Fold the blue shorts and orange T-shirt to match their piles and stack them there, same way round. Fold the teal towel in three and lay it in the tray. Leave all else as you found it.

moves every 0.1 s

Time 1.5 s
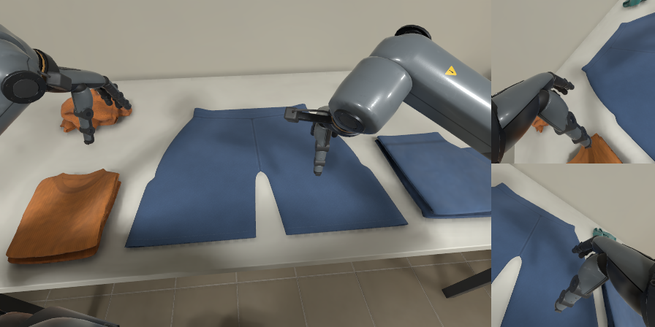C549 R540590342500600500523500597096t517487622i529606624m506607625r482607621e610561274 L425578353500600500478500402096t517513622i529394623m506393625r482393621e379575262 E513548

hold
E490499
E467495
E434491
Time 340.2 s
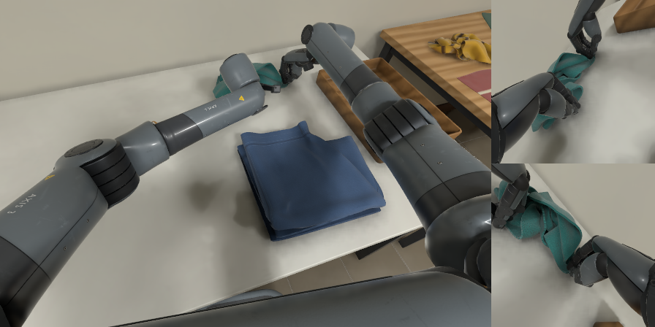C556 R538629425496600506437492577000t516550619i524556623m506555623r487552621e564574317 L505629398500600507486507401000t515454623i524449625m506450625r487453621e443578300 E491556

hold
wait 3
L497499497t506471485i498520491m500509495r500499500
L495494492t504483493i499513495m500506497r500498500
L495489490t502503499i500498499m500495500r499492500
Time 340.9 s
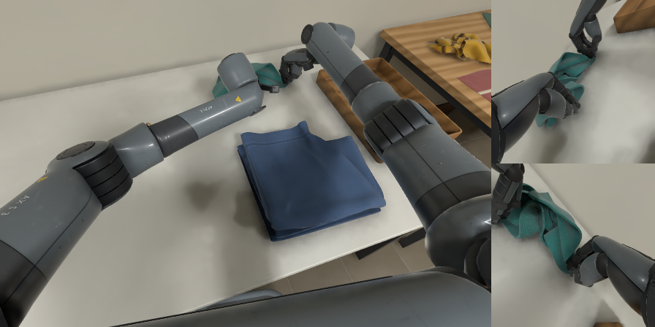C556 R538629425496600506437492577000t516550619i524555623m506555623r487552621e564574317 L504627395501600507486507401000t515455623i524448625m506449625r487451621e440578299 E491556

L495487488t502504500i500497500m500499499r500496500
L494486488500501500500t501508500i501494500m500494500r499493500
L493486487501502500500t501502500i500496500m500499500r500499500
L493487487502503499500t501506500i501494499m500495500r499494500
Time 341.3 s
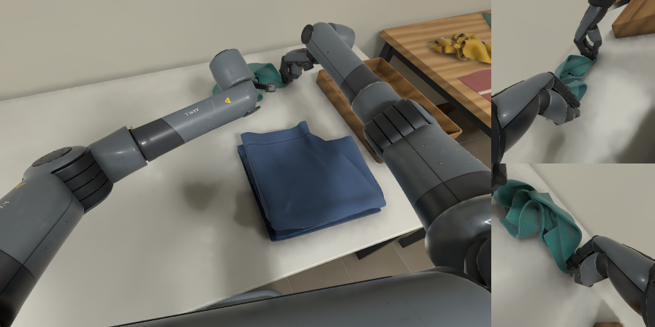C556 R538629425496600506437492577000t516550619i524555623m506555623r487552621e564574317 L501621389501600509485509402000t517461623i524444625m506445625r487445621e432580298 E491556

L493488487502503499500t500502500i500498499m500499500r500498500
L492489487502503500500t500507500i501494500m500493500r499493500
L493488488502503500500t500503500i500498500m500497500r500498500
L493490489502503500500t500507500i501493500m500493500r499493500
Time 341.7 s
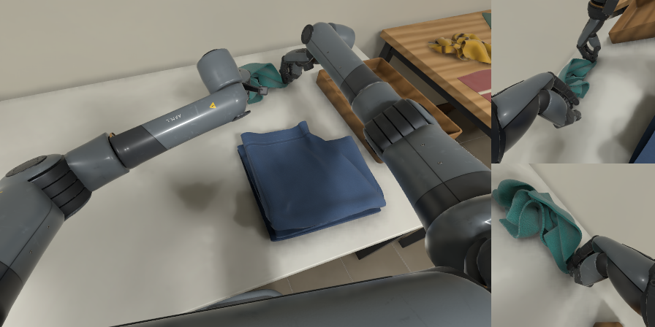C556 R538629425496600506437492577000t516550619i524555623m506555623r487552621e564574317 L498615384503599512480513403011t517467623i525440625m506439625r486439621e424581295 E491556

L494492490501503500500t500511500i501489500m500490500r499490500
L496495494t500515500i501485500m500486500r499487500
L499499499t500515500i501485500m500485500r499488501
L500501501500500500500r499490500
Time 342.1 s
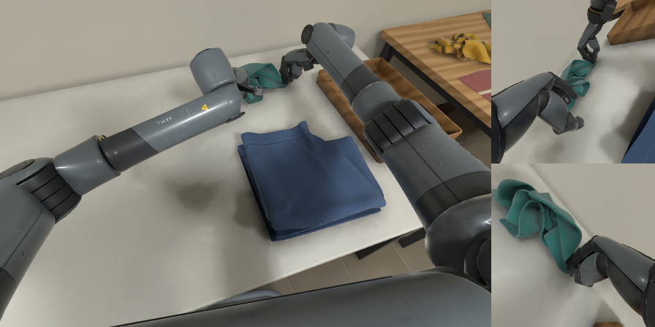C556 R538629425496600506437492577000t516550619i524555623m506555623r487552621e564574317 L497613382503599513478513403044t517483624i526422625m506423625r485424621e420581293 E491556

L501501501
Li500499500
Lr500499500
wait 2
L500501502
hold
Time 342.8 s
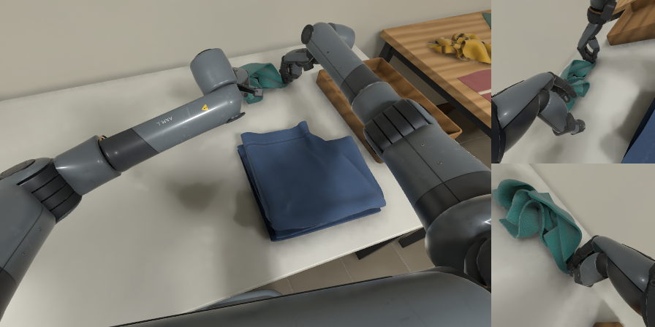C556 R538629425496600506437492577000t516550619i524555623m506555623r487552621e564574317 L497614382503599513478513403050t517487623i527420625m506420625r484420621e420581293 E491556

hold
hold
R501504499
R502504498
R503504497
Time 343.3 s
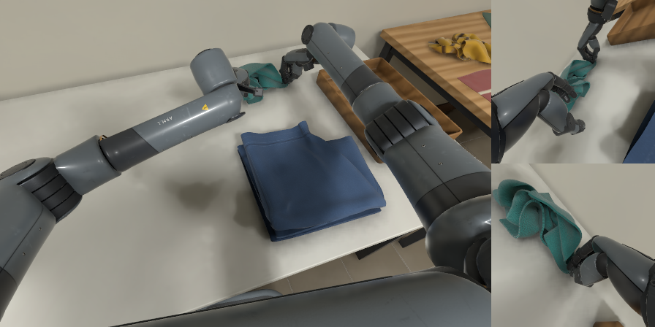C557 R538629424496600506437492577000t516550619i524556623m506555623r487552621e565575316 L497614382503599513478513403050t517487623i527420625m506420625r484420621e420581293 E491556

R504504496
R505504494
R506504493
R507504492
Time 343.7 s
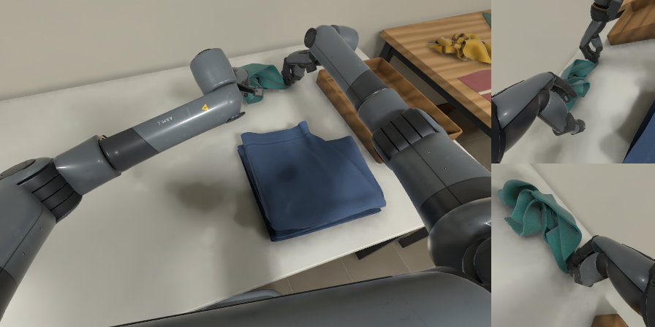C556 R539629423496600506437493577000t516550619i524556623m506555623r487552621e568577315 L497614382503599513478513403050t517487623i527420625m506420625r484420621e420581293 E491556

R508505492
R508505491
R509505490
R509505490
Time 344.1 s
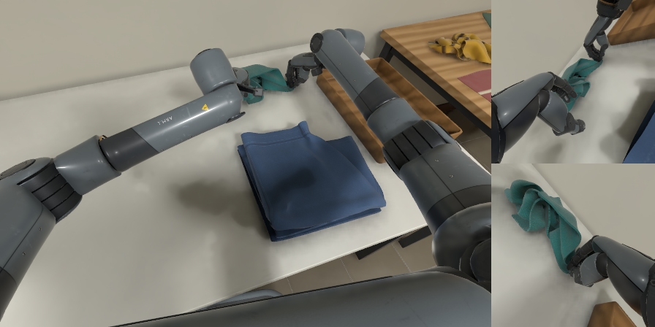C556 R542629419496600506437492577000t516550619i524556623m506555623r487552621e574581311 L497614382503599513478513403050t517487623i527420625m506420625r484420621e420581293 E491556

R509505490499500500500
R510505489
R510505489
R510505489 L501500500
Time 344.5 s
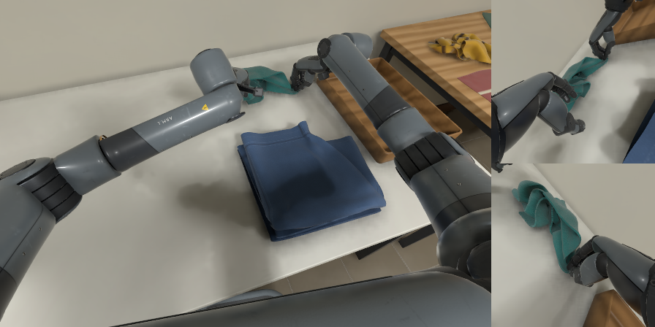C556 R546629415495600507437492577000t516550619i524556623m506555623r487552621e579584307 L497614382503599513478513403050t517487623i527420625m506420625r484420621e420581293 E491556

R510505489
R509505489
R509505490
R509505490
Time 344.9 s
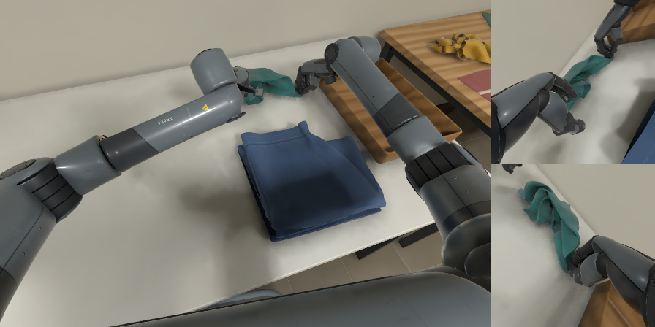C556 R549629411495600507437492577000t516550619i524556623m506555623r487552621e584586303 L497614382503599513478513403050t517487623i527420625m506420625r484420621e420581293 E491556

R508505491
R507505492
R506505493
R505505495
